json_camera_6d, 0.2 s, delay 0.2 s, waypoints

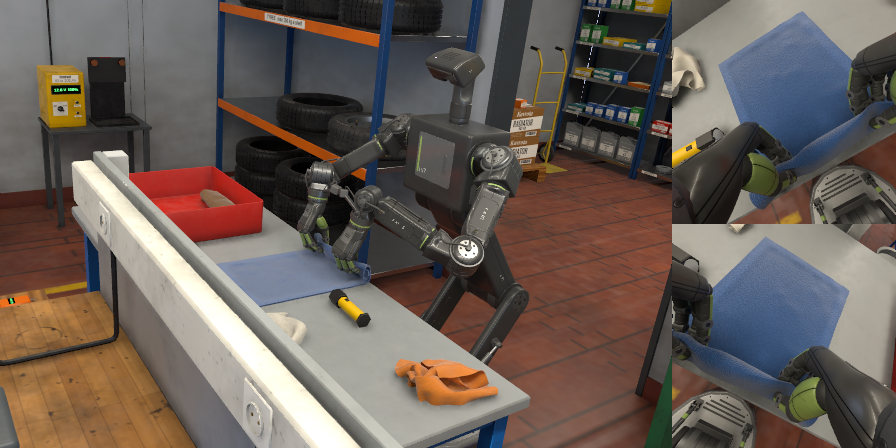R -41 68 2014, 40 82 41, -79 53 -30, 6, tips 16 37 123, 21 57 125, 4 58 125, -13 54 122, -28 56 109. L 40 117 1899, 22 70 68, 79 -54 29, 4, tips 15 -33 126, 23 -53 126, 4 -52 126, -13 -48 122, -27 -49 109. Base. Camera 1670, 8 -93 -36
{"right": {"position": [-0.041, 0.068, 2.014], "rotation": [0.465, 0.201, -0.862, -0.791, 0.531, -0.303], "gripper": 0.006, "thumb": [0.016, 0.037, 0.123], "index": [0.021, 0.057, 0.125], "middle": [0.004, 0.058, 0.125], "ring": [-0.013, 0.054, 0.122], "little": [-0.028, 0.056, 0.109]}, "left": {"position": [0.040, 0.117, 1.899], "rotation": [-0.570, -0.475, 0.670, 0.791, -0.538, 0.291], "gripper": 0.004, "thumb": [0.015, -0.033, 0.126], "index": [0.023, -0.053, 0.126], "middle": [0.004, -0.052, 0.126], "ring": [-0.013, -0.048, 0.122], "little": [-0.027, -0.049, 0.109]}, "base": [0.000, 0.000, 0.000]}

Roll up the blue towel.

{"right": {"position": [-0.048, 0.072, 2.010], "rotation": [0.454, 0.210, -0.866, -0.763, 0.594, -0.256], "gripper": 0.000, "thumb": [0.017, 0.051, 0.118], "index": [0.021, 0.051, 0.123], "middle": [0.004, 0.056, 0.123], "ring": [-0.013, 0.053, 0.122], "little": [-0.028, 0.055, 0.109]}, "left": {"position": [0.034, 0.121, 1.895], "rotation": [-0.581, -0.465, 0.668, 0.764, -0.595, 0.250], "gripper": 0.000, "thumb": [0.017, -0.056, 0.117], "index": [0.020, -0.040, 0.121], "middle": [0.004, -0.046, 0.123], "ring": [-0.013, -0.048, 0.121], "little": [-0.027, -0.049, 0.109]}, "base": [0.001, 0.000, 0.000]}
